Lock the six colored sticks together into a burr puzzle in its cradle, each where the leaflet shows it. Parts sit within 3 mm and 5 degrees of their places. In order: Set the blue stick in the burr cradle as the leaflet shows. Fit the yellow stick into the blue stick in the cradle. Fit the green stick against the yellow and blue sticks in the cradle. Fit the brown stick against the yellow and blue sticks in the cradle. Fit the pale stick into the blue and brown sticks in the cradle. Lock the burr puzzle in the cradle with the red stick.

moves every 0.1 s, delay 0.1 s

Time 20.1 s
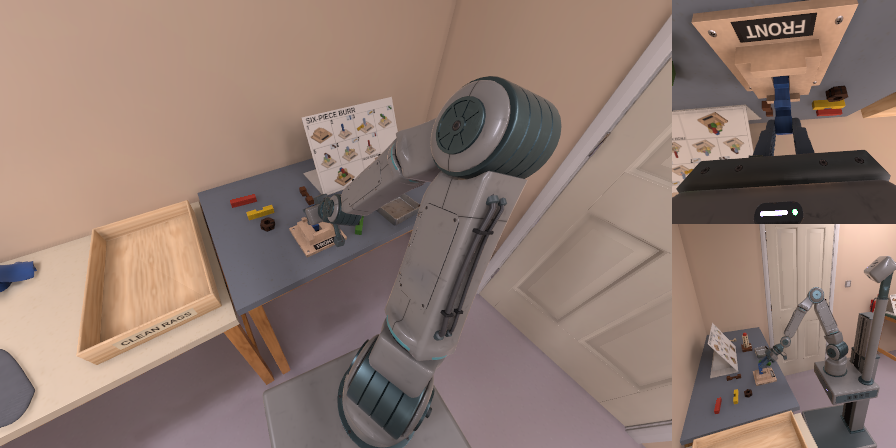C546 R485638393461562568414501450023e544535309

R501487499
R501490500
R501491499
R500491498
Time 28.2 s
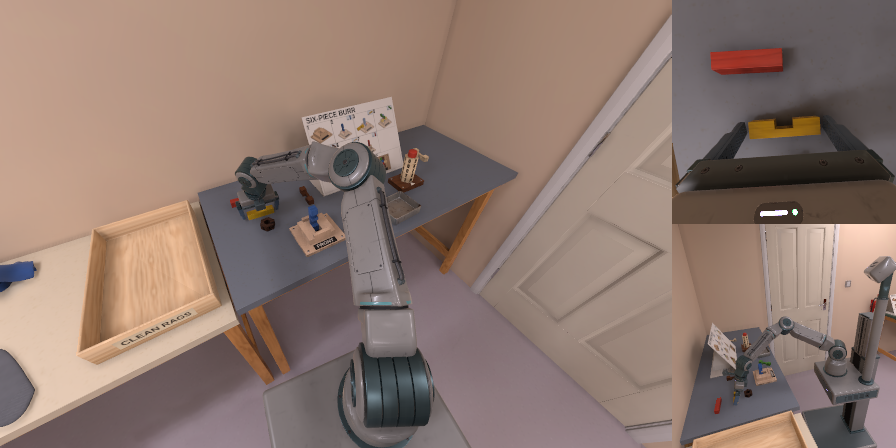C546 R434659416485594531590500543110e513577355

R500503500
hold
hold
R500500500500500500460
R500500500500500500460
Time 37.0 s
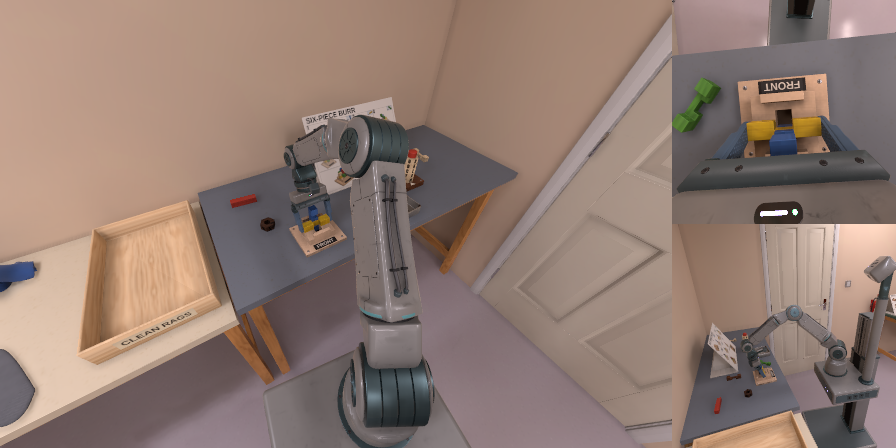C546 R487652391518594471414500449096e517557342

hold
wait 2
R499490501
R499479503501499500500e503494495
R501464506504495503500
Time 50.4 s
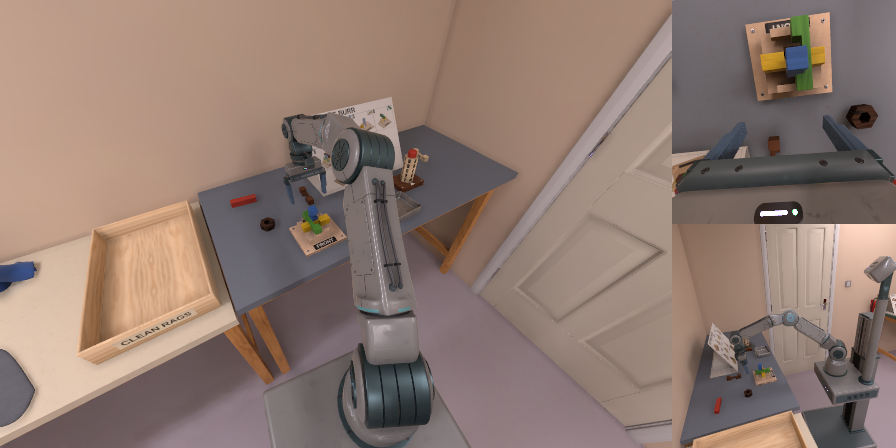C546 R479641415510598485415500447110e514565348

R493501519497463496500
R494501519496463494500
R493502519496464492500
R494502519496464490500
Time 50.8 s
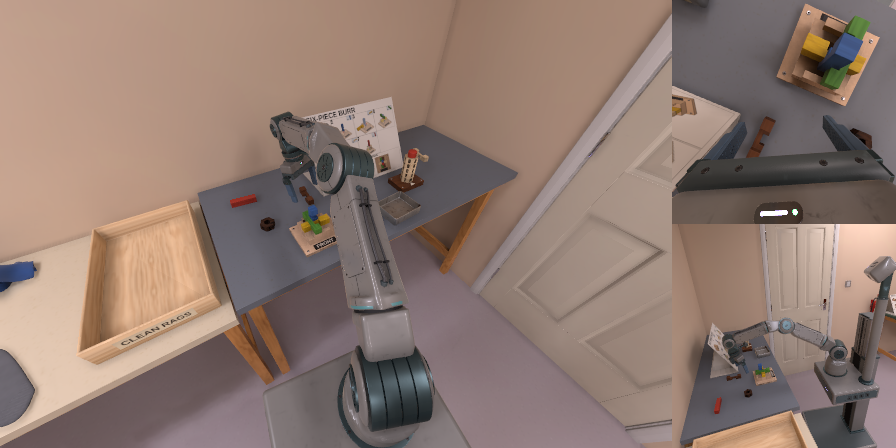C546 R477641423522597488452500412110e507575353

R494502519497464488500
R494503519498464487500
R494505519500465486500
R495507519502466486500
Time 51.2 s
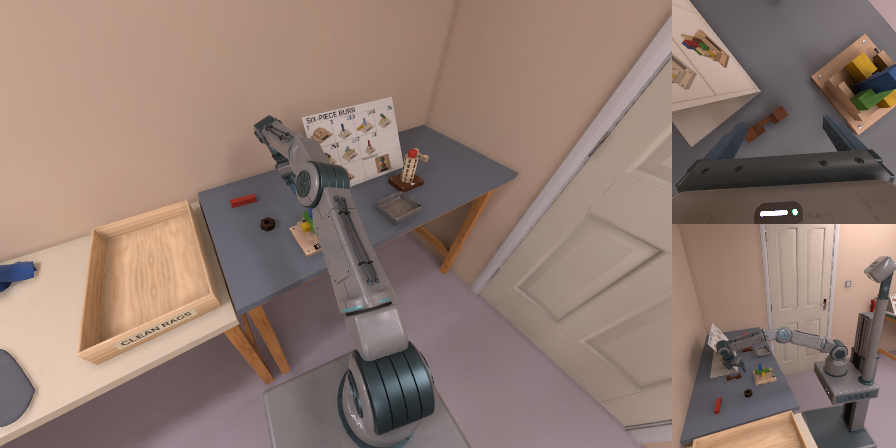C546 R475642431540591500500500400110e495586355

R495508516503470488500e496493496
R497507513503475491500
R498505509503482494500
R498504506502488496500
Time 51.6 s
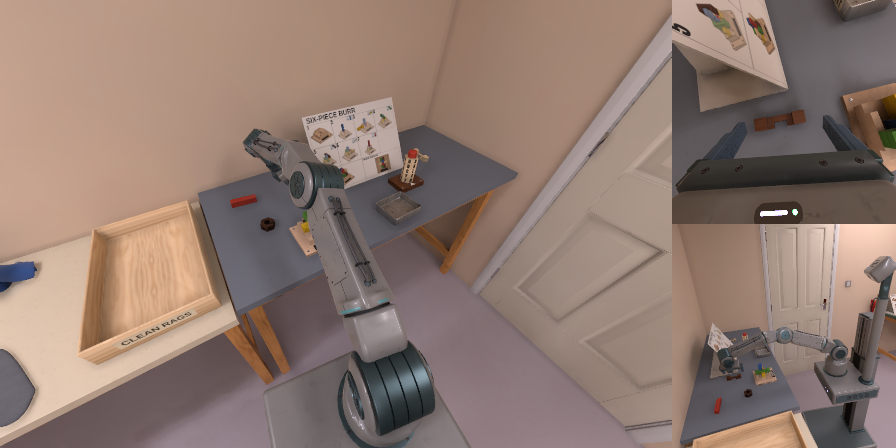C546 R473646437550584521538500408110e492585354

hold
R500500501501498499500
hold
R500500500
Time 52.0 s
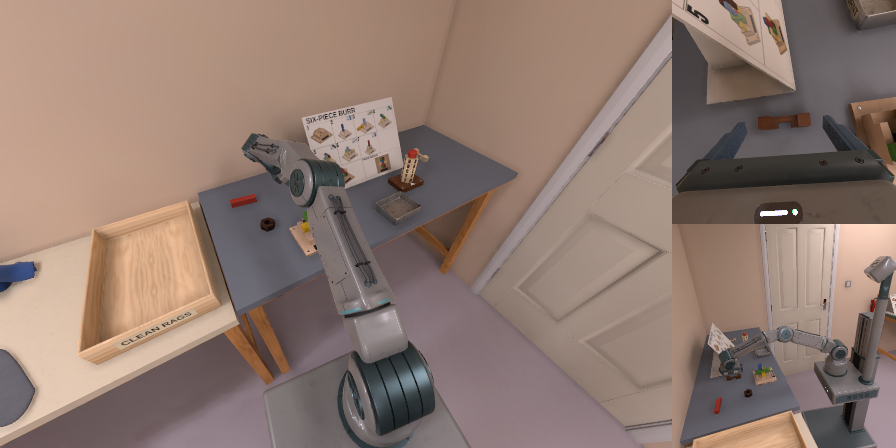C546 R473646438551582526545500411110e492583353

hold
R501503501
R503507502
R504512503
R505517504
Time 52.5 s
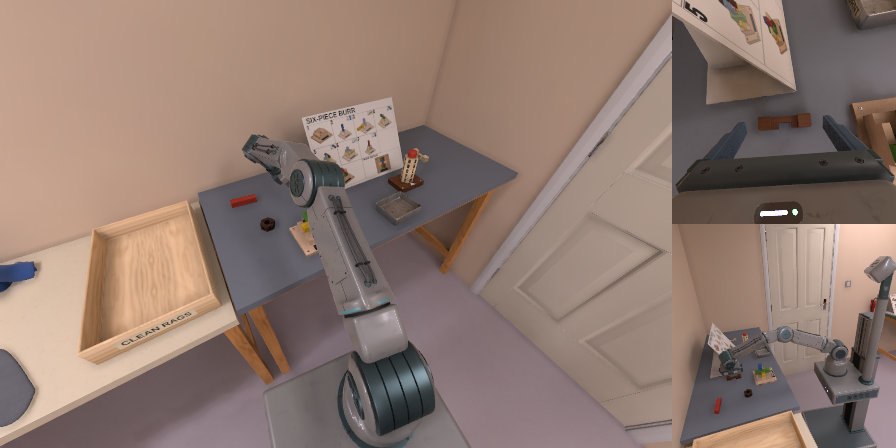C546 R473647439551582526545500411110e492583353

R505519504500499500500
R505519503
R504517502
R503515501
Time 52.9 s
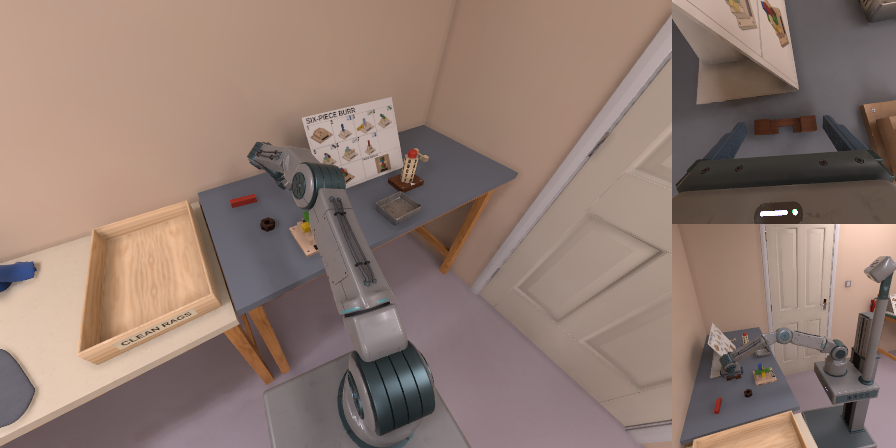C546 R475654440551582526546500411110e493586355

R502511501
R502507501
hold
hold
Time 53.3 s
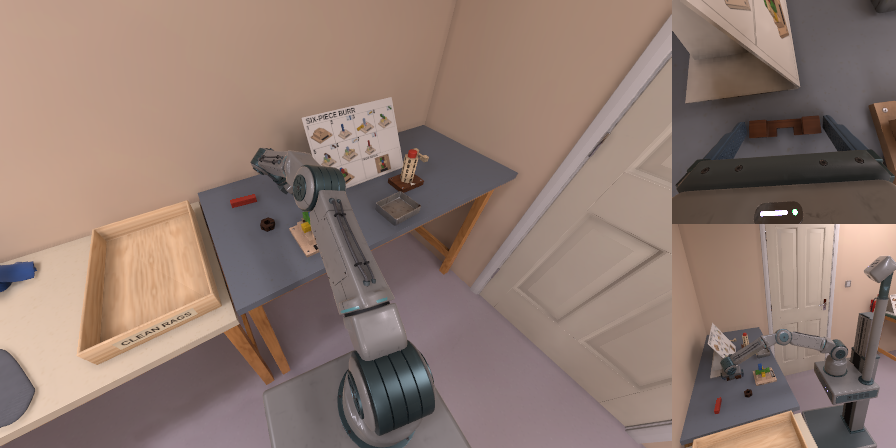C546 R476659441551582526546500411110e493588356

hold
R500500500500500500460
R500500500500500500460
R500500500500500500460
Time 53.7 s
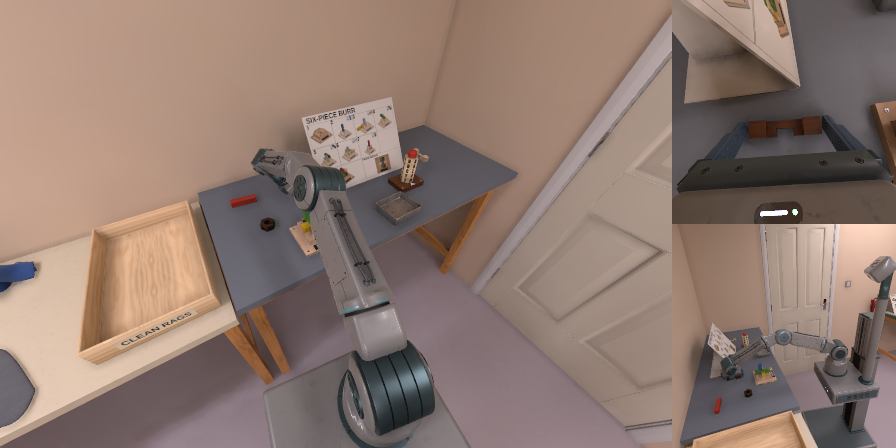C546 R476660441551582526546500411095e493588356

R500500499500500500490
R500500499500500500490
R500500500500500500490
hold
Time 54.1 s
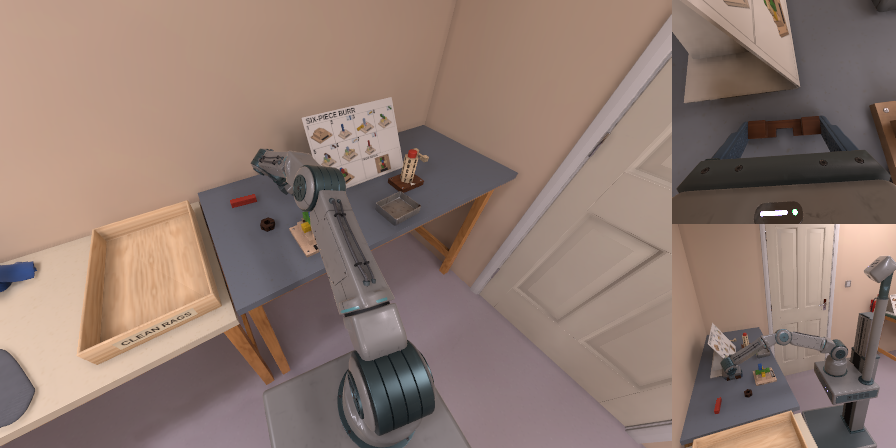C546 R476660441551582526546500411095e493588356

hold
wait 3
R500490499
R499479498500499500500
R497465492500494500500
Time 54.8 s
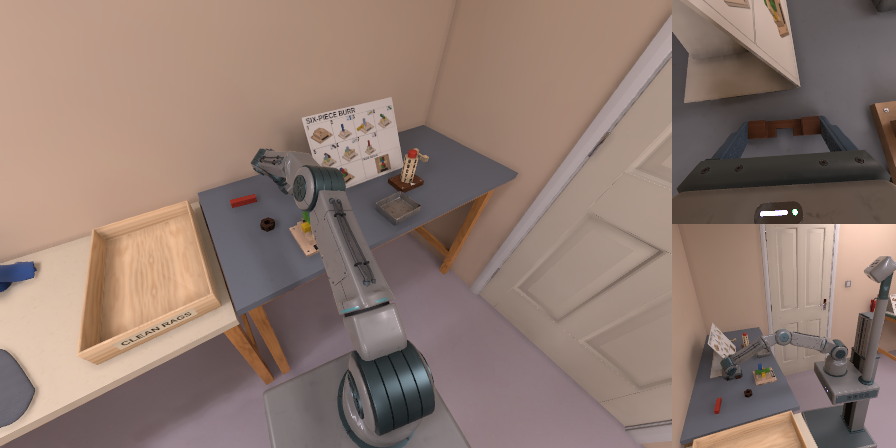C546 R476659441551582526546500411095e493587355

R494459484500488500500
R489456472500484501500e520445476
R485461462499482501500
R483472453499481500500
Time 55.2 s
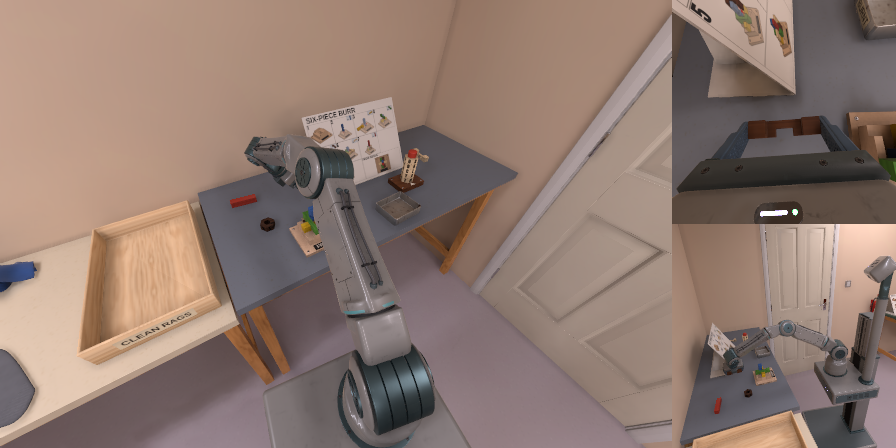C546 R473644435547582534558500418095e497571349

R481483447499481500500
R480491443500481500500
R480496442500481500500
R479499442499481500500
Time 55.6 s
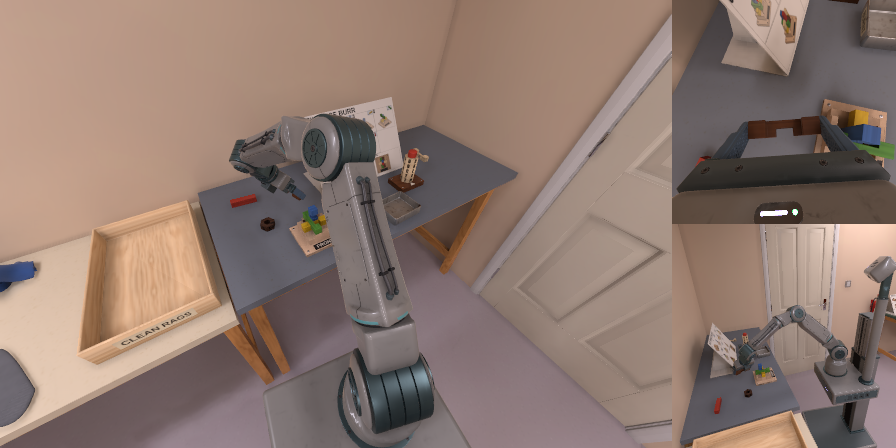C546 R466635414536582545577500437095e503552335

R479502442499481500500e507475470
R479506443499481500500
R480511443499481500500
R480521447499481500500
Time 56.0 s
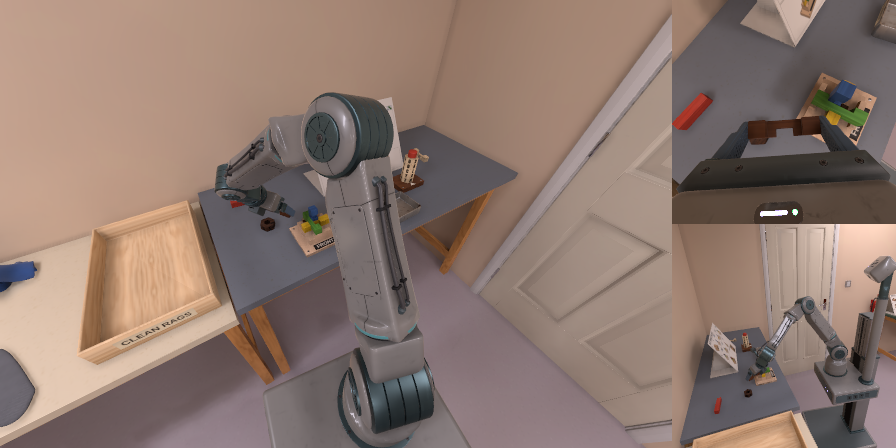C546 R457636391523581553592500460095e505541322

R482530453499481500500
R487536465499484500500
R491535475500486501500
R494527485500490501500
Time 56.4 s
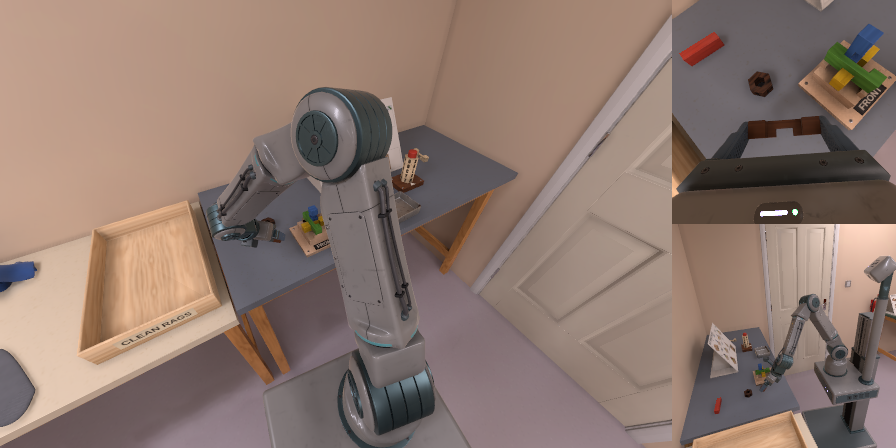C546 R450647373510582557599499484095e503539317

R497518490500494500500
R498508495499497500500
R499503498
hold
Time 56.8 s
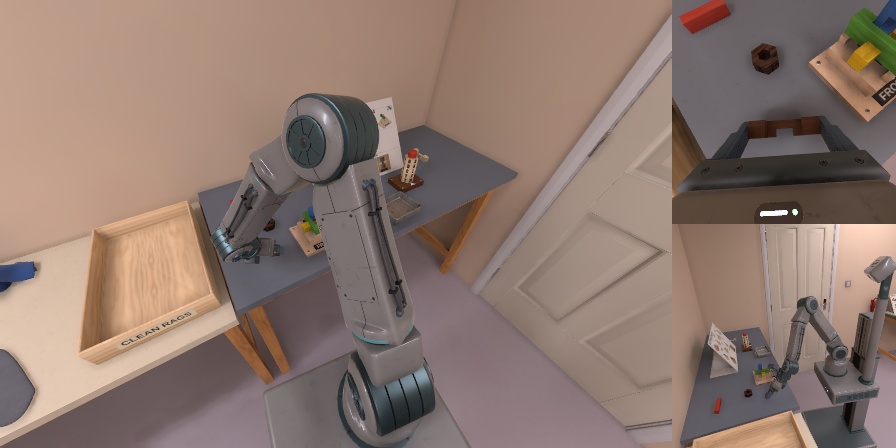C546 R448655368503582557600500494095e500541319

hold
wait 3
R501500501
hold
hold
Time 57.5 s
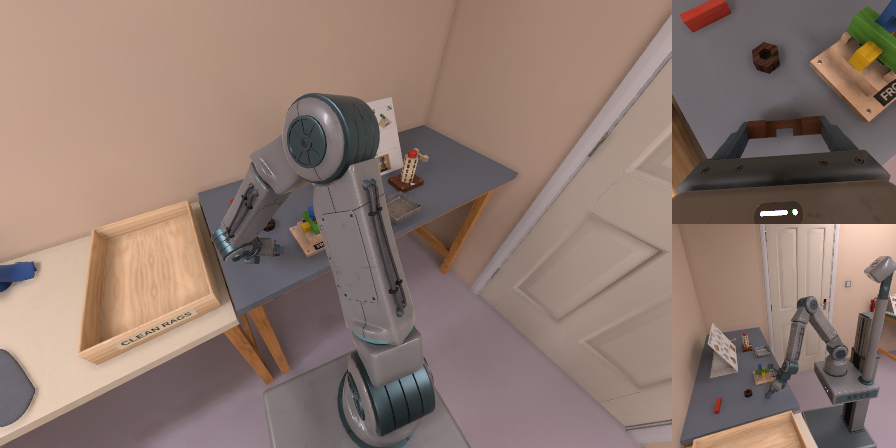C546 R448655368503582557600500495095e500541319

hold
R499504500501500499500
R499508500
R499510500
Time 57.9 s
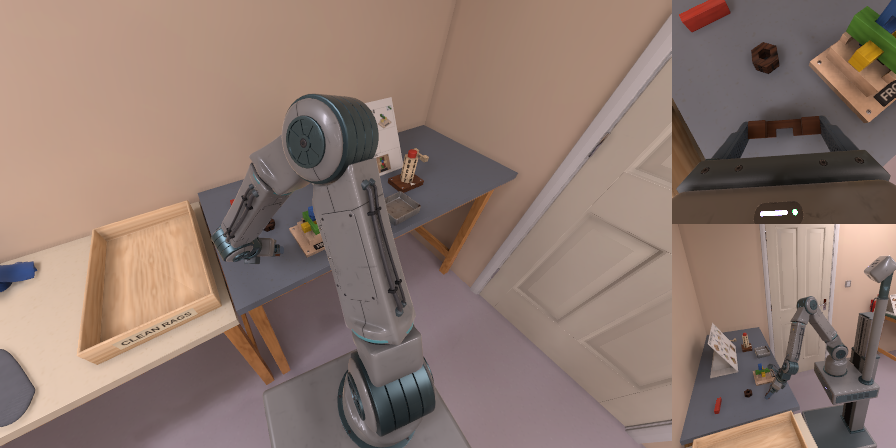C546 R448656369504582557600499495095e500541319

R500508500
R500506500
R500505500
R501504500
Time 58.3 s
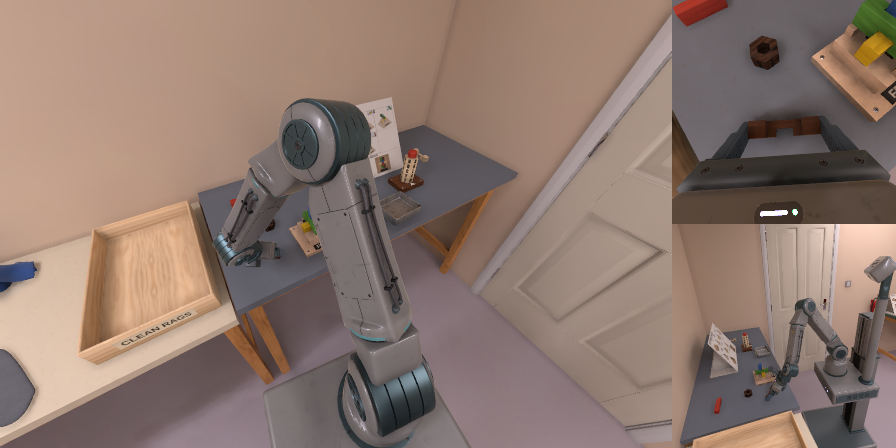C546 R448659369504582558600499495095e498543321

Re501502504
R500501500
hold
hold
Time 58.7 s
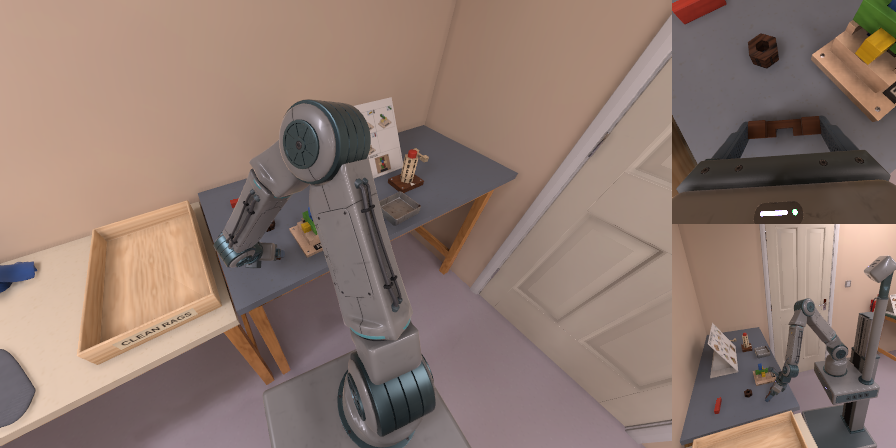C546 R448660369504582558600499495095e498544323

R500500500500500500515
hold
hold
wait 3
R500499500495500500500
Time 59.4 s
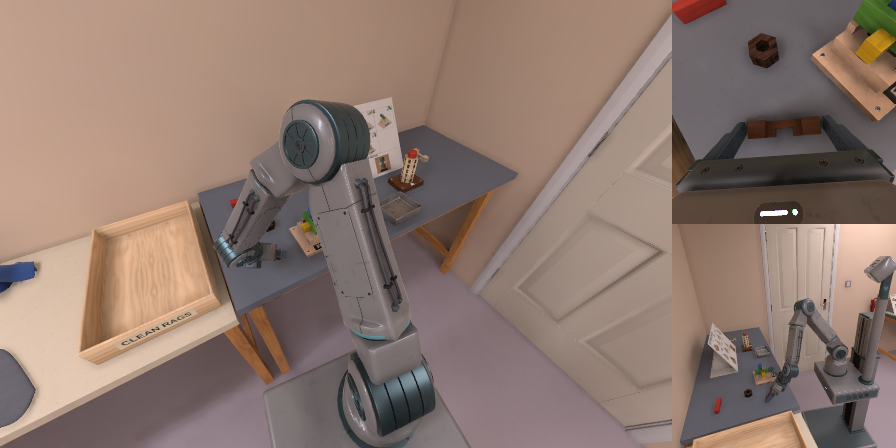C546 R448660369504582558600499495110e498544323

R500499500488500500500
R500498501481500501500
R500499500476500502500
R500498500471500502500
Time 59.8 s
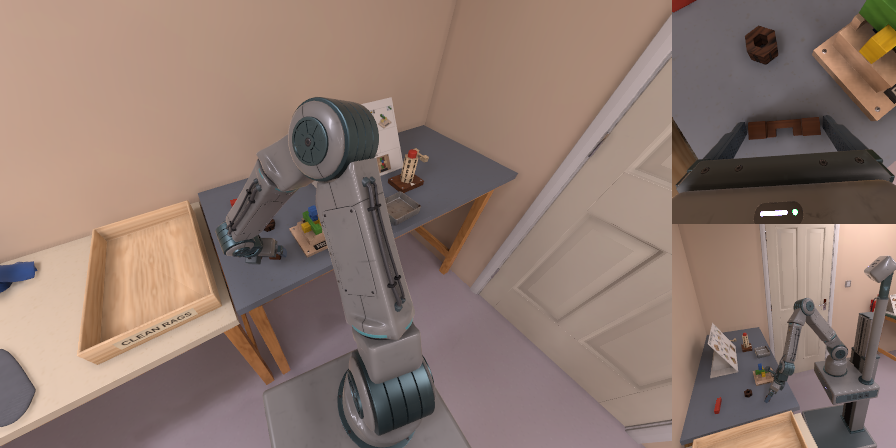C546 R448660369504589546600499495110e502544325

R500499500469500501500e535528540
R500499500467500502500
R500500499467500502500
R500500499468500502500
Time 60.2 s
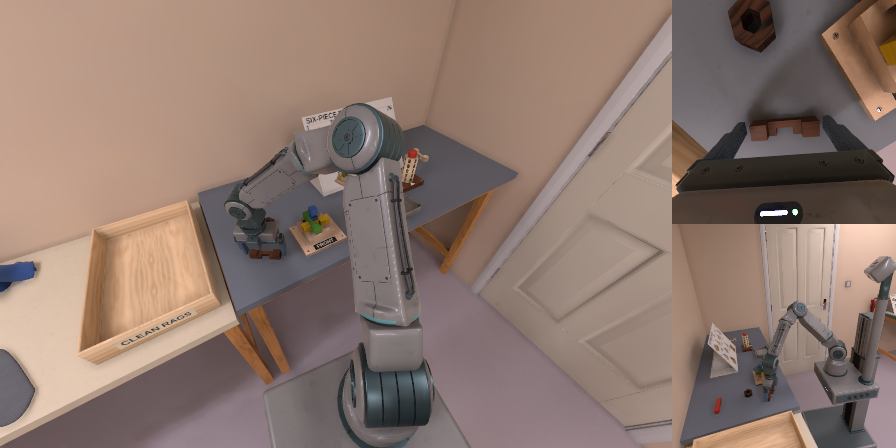C546 R448659368501600506600499495110e515553338

R500501498468500501500
R501501498468500501500
R501501499468500501500
R500502499471500501500
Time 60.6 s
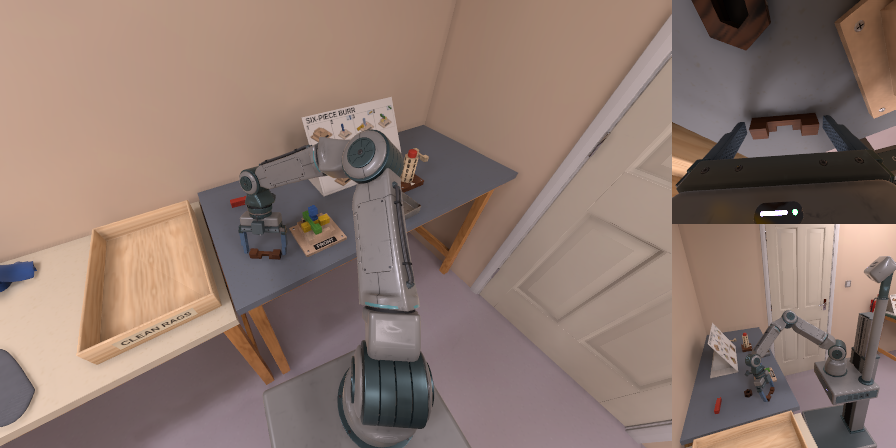C546 R448659368498593462600500495110e520571353

R500502499476500501500
R500501498483500501500
R500500499488500501500
R500500499494500500500
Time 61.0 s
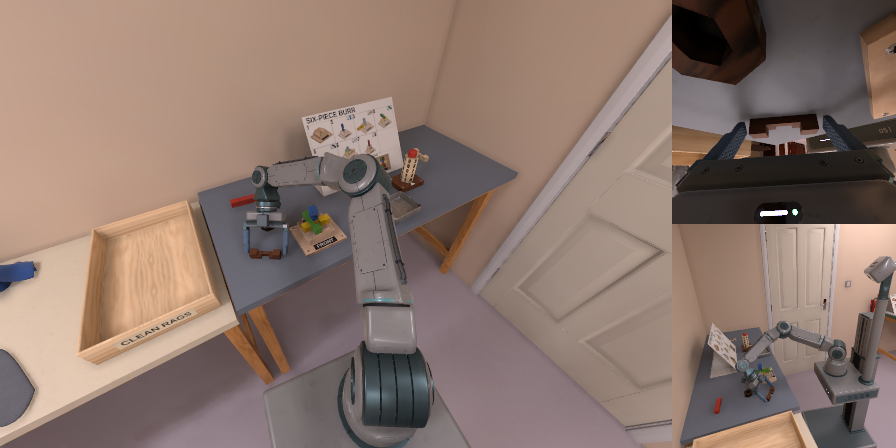C546 R448659368496575434600500495110e518587360

hold
hold
R500500500500500500500
hold
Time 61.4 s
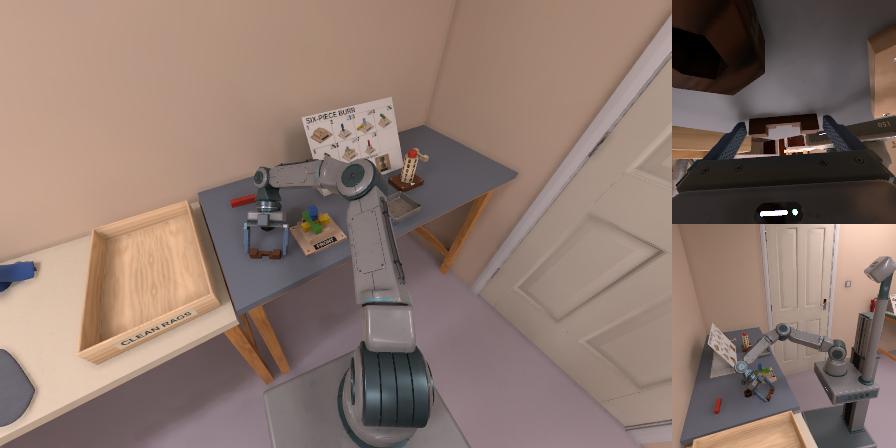C546 R448659368496571430600500495110e518590361

hold
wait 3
R500500500500500500460
R500500500500500500460
R500500500500500500460
